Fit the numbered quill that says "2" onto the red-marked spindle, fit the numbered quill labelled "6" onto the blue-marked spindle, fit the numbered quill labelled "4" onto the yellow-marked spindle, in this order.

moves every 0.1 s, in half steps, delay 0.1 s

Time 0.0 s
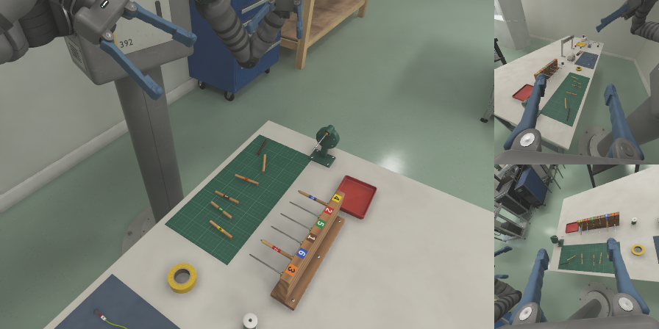C544 R470573391579561491466531411124e362572350 L521589475472526408405505530124e505645556

hold
Re491488502
Re478468504
Re467452507
Re464446510
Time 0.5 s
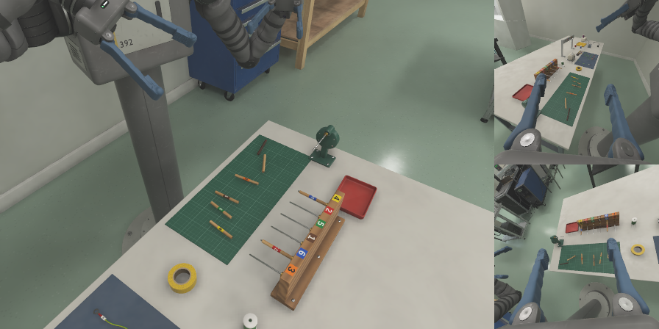C544 R470573391579561491465531411124e360570350 L521589475472526408405505530124e505645555

Re464446510
Re465448513
Re469450514
Re471450514
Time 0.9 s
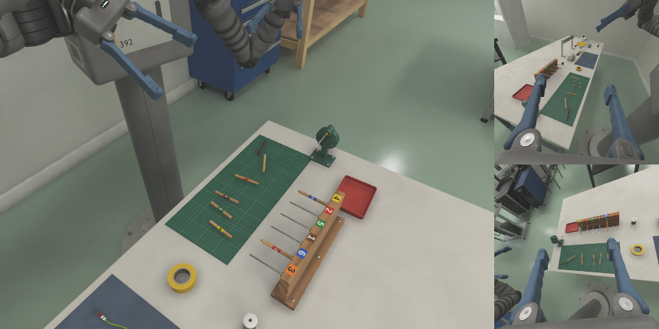C544 R470573391579561490465531411124e354561352 L521589475472526408405505530124e505645555

Re472450517
Re474450517
Re476452518
R503502497500498500460e481466515
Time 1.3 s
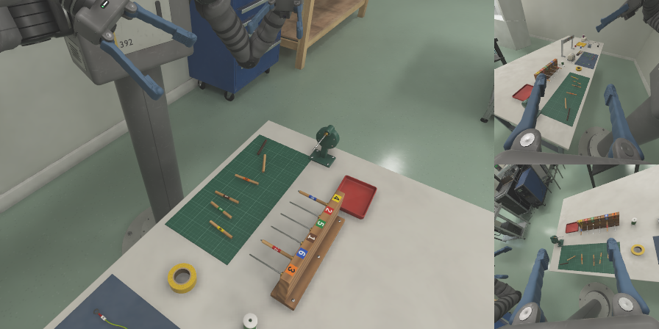C544 R470573391579561491465531411124e349552354 L521589475472526408405505530124e505645555

R509508490501494498460e485490508
R519522478503486497460
R533536466504476495500
R544552455505470489500
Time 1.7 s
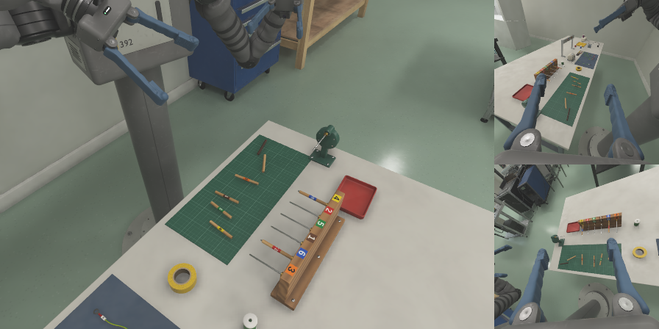C544 R472576389580560495471532410124e346549356 L521589475472526408405505530124e505645555

R554564445505466483500
R555574439505466474460
R556580437505470468460
R556586437505480462460
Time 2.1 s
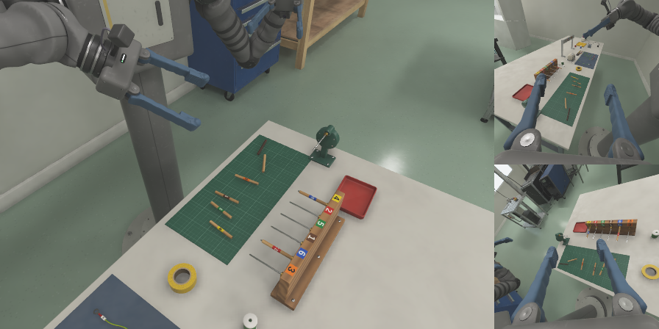C544 R482587379584552515494537407084e345560354 L521589475472526408405505530124e504645556

R556590437502488457460
R557594440500500456460
R556594443496510457463
R555594447495522461500e532590503
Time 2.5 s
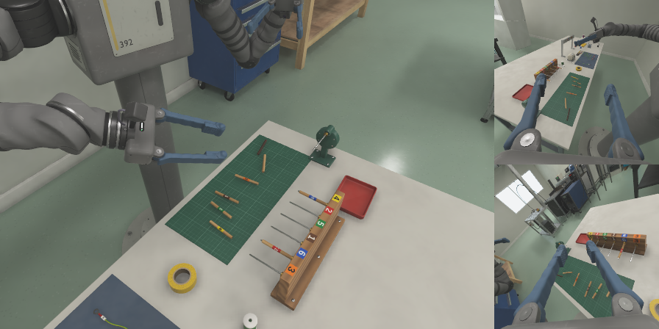C544 R492603368593530521509537408036e347577354 L521589475472526408405505530124e504645556

R555592454491530466500e547554497
R554586459489534474500e564518487
R551586461486540483500
R546580463484542491500
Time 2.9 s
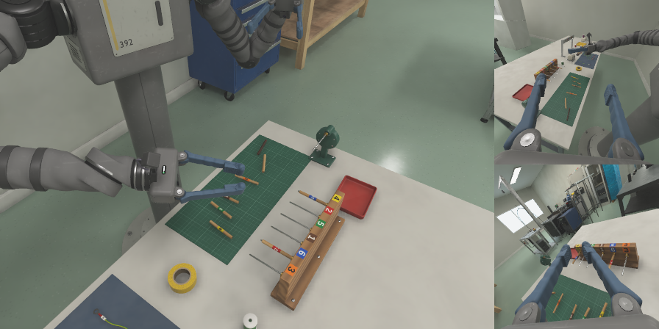C544 R502619361599512504500531405023e355589353 L521589475472526408405505530124e505645555

R545576467484544499500
R541570472483544508500
R540564476483542514500
R537558482484540518500
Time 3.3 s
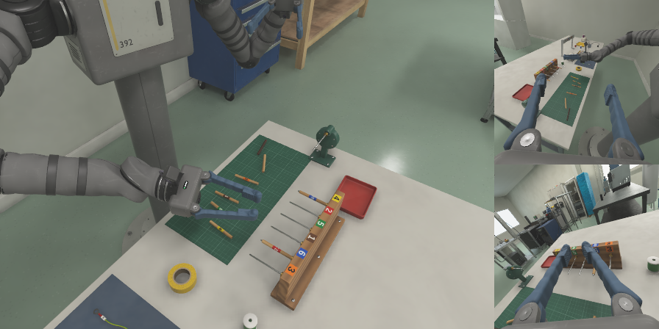C544 R510632355597510478476522405023e370592351 L521589475472526408405505530124e505645556

R534554485485538523500
R529548488486536525500
R526544489488532526500e584510512
R521534492491526522500
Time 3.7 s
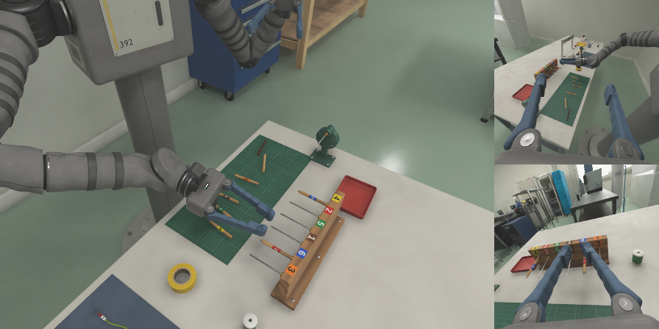C544 R515641351588519456453508412023e385595352 L521589475472526408405505530124e505645556

R516522496495518517500
R509512498497512512500
hold
hold
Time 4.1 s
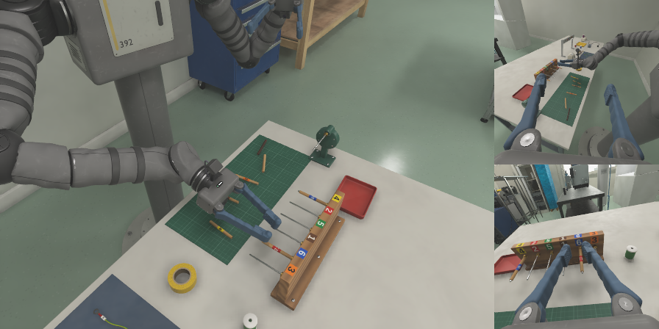C544 R518645350580526446444500417023e394596354 L521589475472526408405505530124e505645556

hold
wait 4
R503508497
R509518490
R515532484
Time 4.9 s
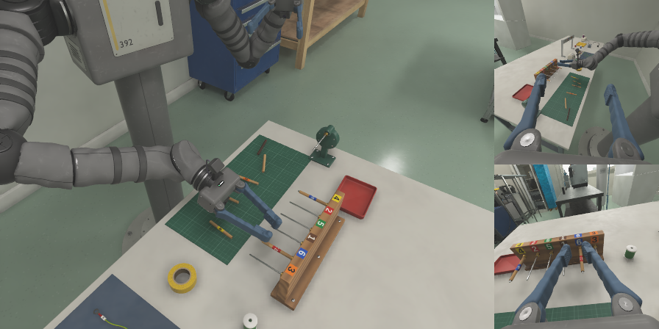C544 R518645350580526445444500417023e395597354 L521589475472526408405505530124e505645556

R523540480
R525544478
R525544478
R520538483
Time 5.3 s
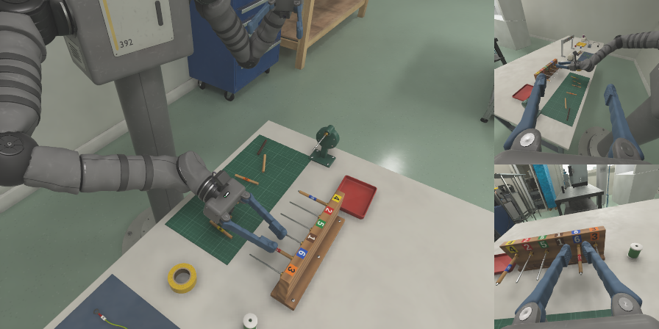C544 R521652347580526445443500417023e399600356 L521589475472526408405505530124e505645556

R514528489
R508516494
hold
hold
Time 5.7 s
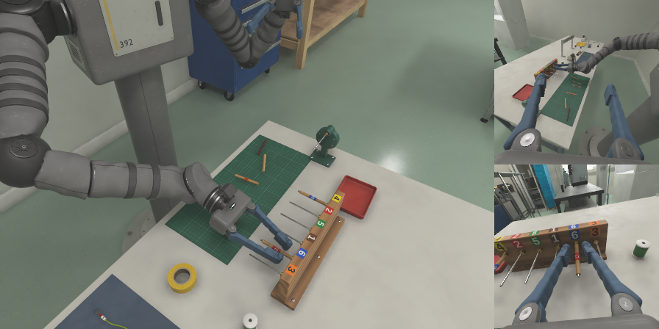C544 R524657344580526445444500417023e401602358 L521589475472526408405505530124e505645556

R500500500500500500477
hold
hold
hold
hold
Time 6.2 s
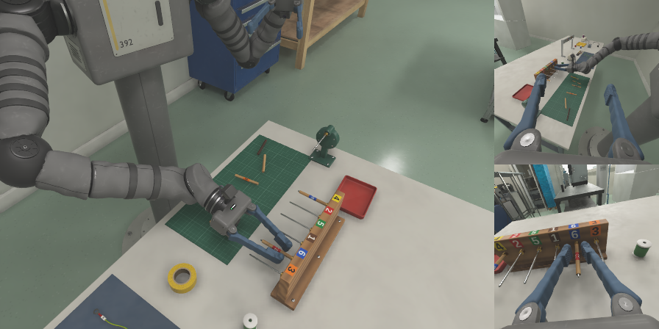C544 R524658344580526445444500417010e402603358 L521589475472526408405505530124e505645556

hold
hold
hold
R492500506
R484500512
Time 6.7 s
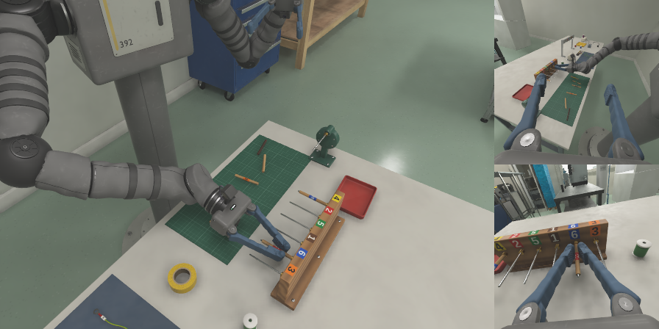C544 R524658344580526445444500417006e401603358 L521589475472526408405505530124e505645556

R474500519
R469500522
R466500525e474500495
R464500525e474500495
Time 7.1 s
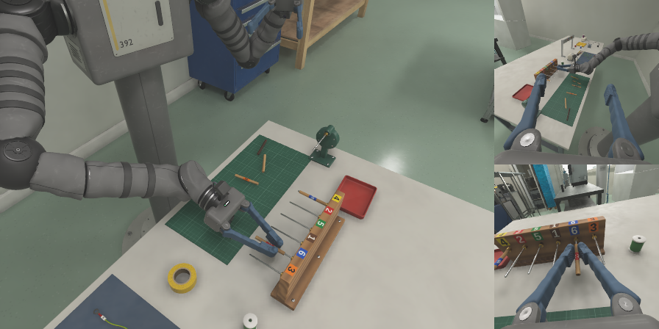C544 R520658347580526445443500418006e398603358 L521589475472526408405505530124e504645556

R463500527e474502495
R461500528
R453500534
R445500540
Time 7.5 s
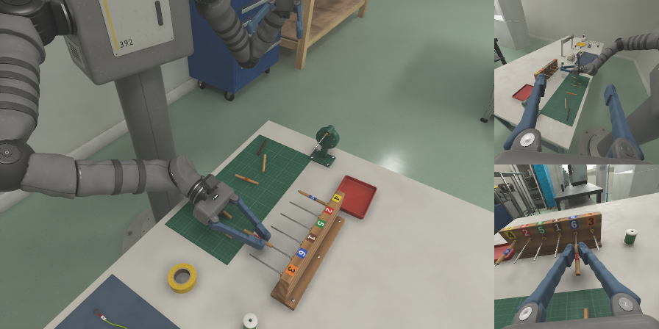C544 R513658352580526445444500417006e394604357 L521589475472526408405505530124e504645556

R445500553
R456500564
R495500580e518534518
R534500591e556542529
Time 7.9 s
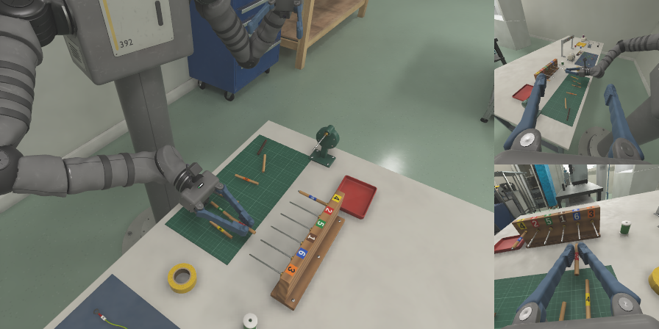C544 R504658362580526446444500417006e387607357 L521589475472526408405505530124e504645556

R562500601e582548541
R568500601e587550551
R568500589e584542549
R567500570
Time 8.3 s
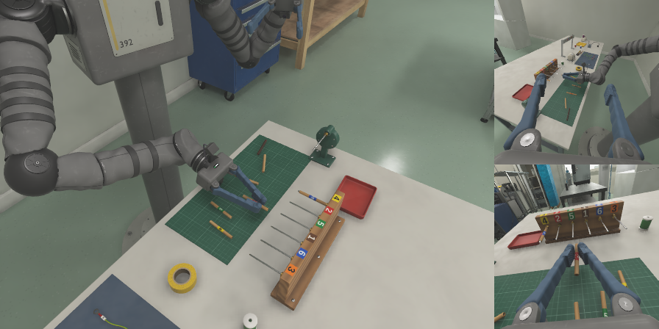C544 R514658379580526445443500417006e399615363 L521589475472526408405505530124e505645556

R556500537
R538500511
R521500498
hold
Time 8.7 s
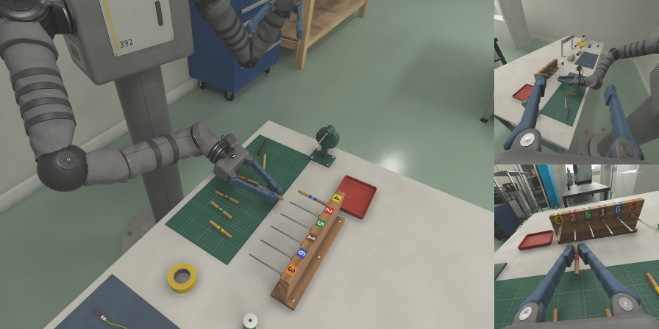C544 R524658385580526445443500418006e409619370 L521589475472526408405505530124e505645556

hold
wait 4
R501500498500498500500
R503500497502496501500
R508500494502494501500
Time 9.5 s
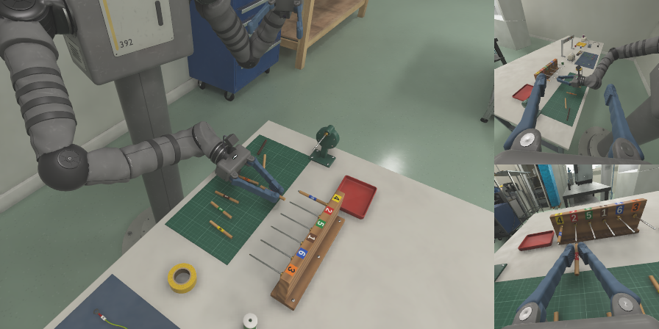C544 R524658385580526446444500417006e410618370 L521589475472526408405505530124e504645556

R510500493502494501500
R510500493
R508500494500496500500
R510500495
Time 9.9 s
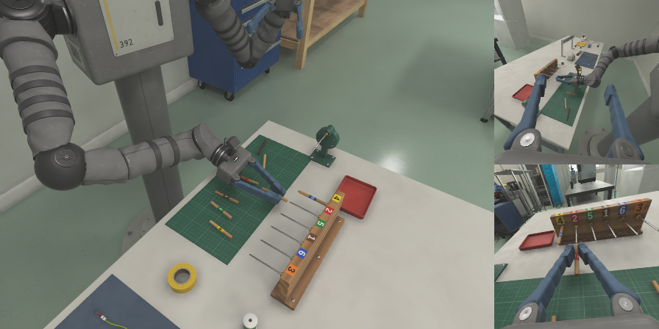C544 R526658384581527448446500416006e410616368 L521589475472526408405505530124e504645556

R510500493
R512500493
R510498493
R508500494
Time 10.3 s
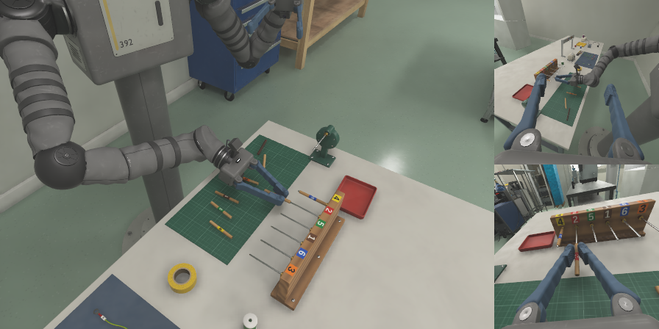C544 R528658383582526449447500415006e411615368 L521589475472526408405505530124e505645556

hold
hold
R500500500
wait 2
R508500494
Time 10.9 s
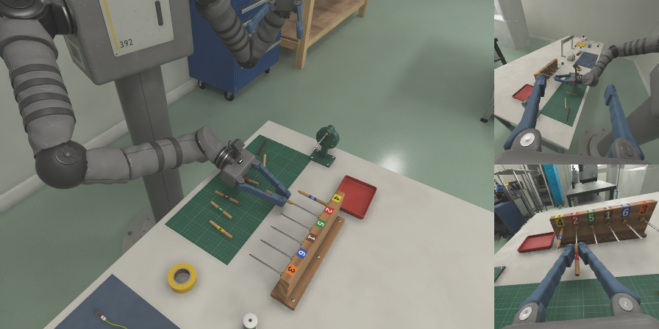C544 R529658382582526449447500415006e412614368 L521589475472526408405505530124e505645556

R518500489
R528500481
R534500477500500500500
R539500474e528482504
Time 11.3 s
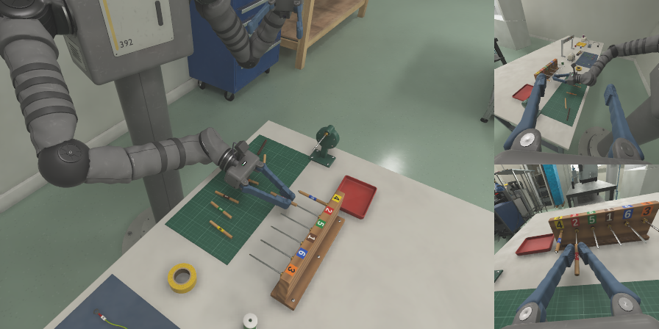C544 R532658380582526449447500415006e413614368 L521589475472526408405505530124e505645556

R539500472e528480504
R539500472
R539500474
R534500477
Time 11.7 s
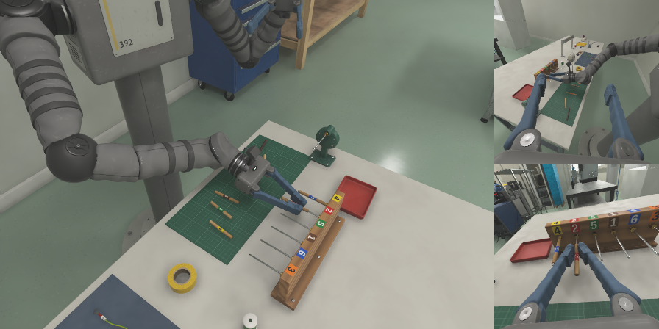C544 R539658375582527449447500415006e418611369 L521589475472526408405505530124e505645556

R526500481
R518500487
R514500489
R508500494
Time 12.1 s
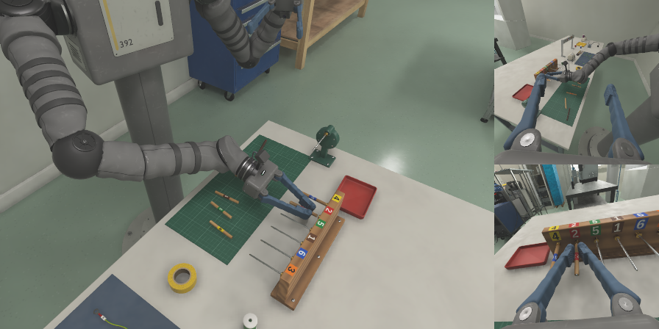C544 R543658372582527449447500415006e421609370 L521589475472526408405505530124e505645556

hold
hold
R502500499500500500517
hold
R501500498
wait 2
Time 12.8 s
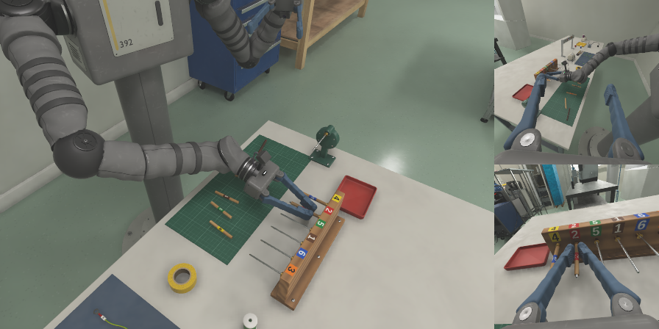C544 R544658372582527449447500415011e421609370 L521589475472526408405505530124e505645556

hold
R499500502
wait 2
R498490501
R494476505
R494454515
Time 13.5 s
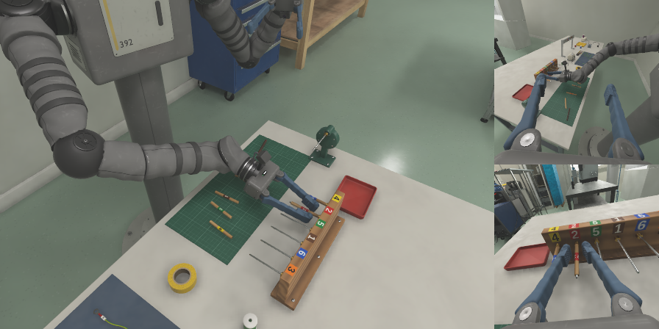C544 R544658372582527449447500415023e421609370 L521589475472526408405505530124e504645556

R498444529500502500500
R517460549498506499500e532500520
R535492560498508499500
R537524546
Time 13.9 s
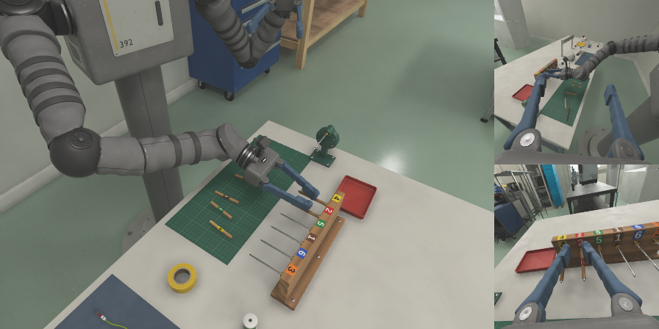C544 R543649376581527448446500416023e422607370 L521589475472526408405505530124e505645556

R527542520
R515544500
R511538497
R505522497
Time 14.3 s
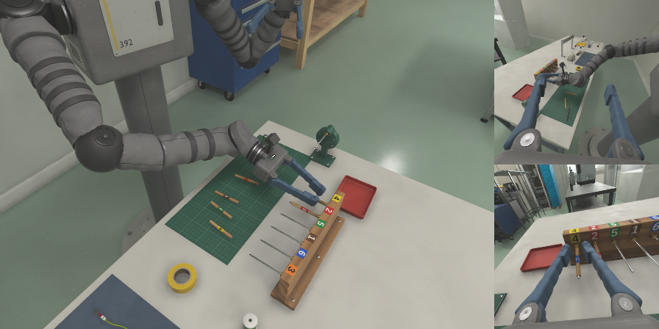C544 R549655382580526446444500417023e429612377 L521589475472526408405505530124e505645556

R502510499500500500500
hold
R500502500500500500477
hold
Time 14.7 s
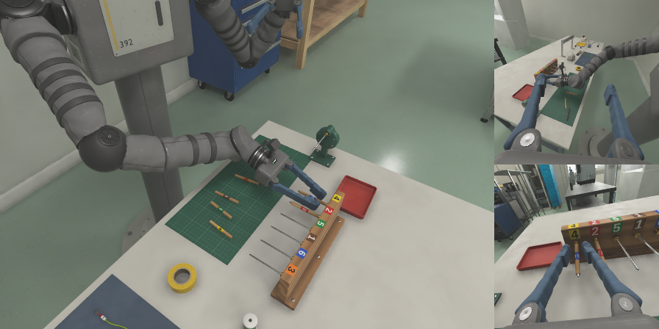C544 R550658381580526446444500417023e429613378 L521589475472526408405505530124e505645556

hold
hold
hold
hold
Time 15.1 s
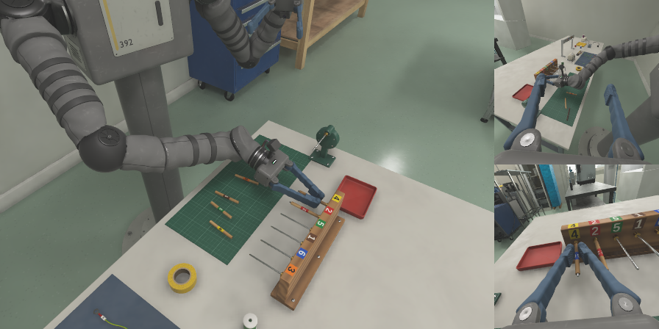C544 R550658381580526446444500417006e429613378 L521589475472526408405505530124e504645556

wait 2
R492500506
R484500512
R474500517
R469500522
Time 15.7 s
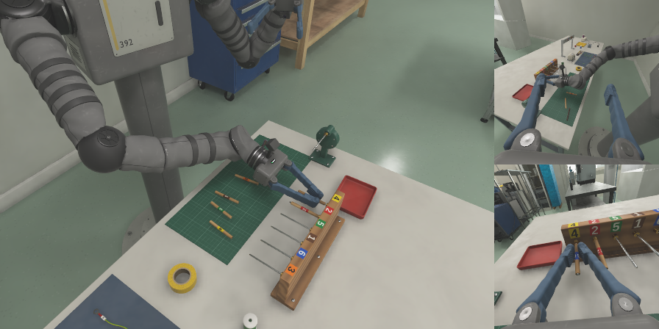C544 R549658382580526446444500417006e428613378 L521589475472526408405505530124e504645556

R466500523
R464500525e481510494
R464500525
R461500528
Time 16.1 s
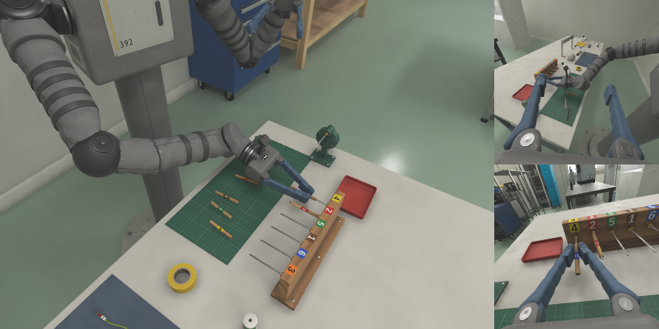C544 R543658386580526446444500417006e425615377 L521589475472526408405505530124e504645556

R453500532
R442500535
R430500532
R425500515
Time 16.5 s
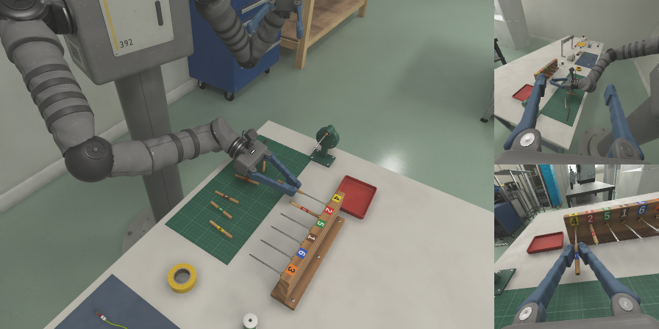C544 R535658392580526446444500417006e420619376 L521589475472526408405505530124e504645556

R424500476e437500465
R425500434e428476448
R427500406e420460437
R430500396e416454438
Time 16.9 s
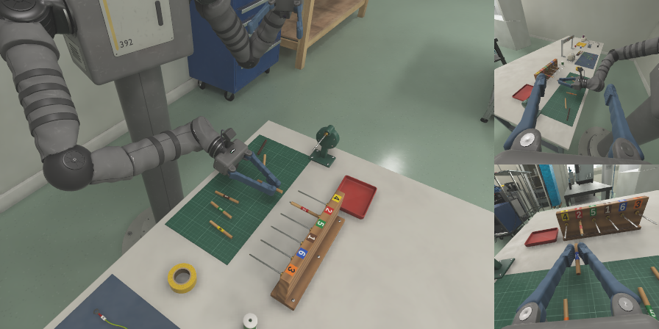C544 R521658389580526446444500417006e409620370 L521589475472526408405505530124e504645556

R430500396e414450446
R432500397e416450453
R443500404e426452462
R459500413e444458471
